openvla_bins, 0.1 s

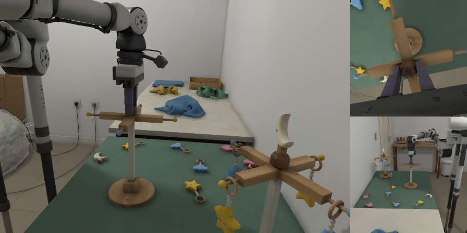R -121 -23 657, -5 95 30, -8 30 -95, 30. Base. Camera 456, 5 -95 -30

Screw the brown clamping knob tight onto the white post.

128 128 128 126 167 141 0 128 128 128
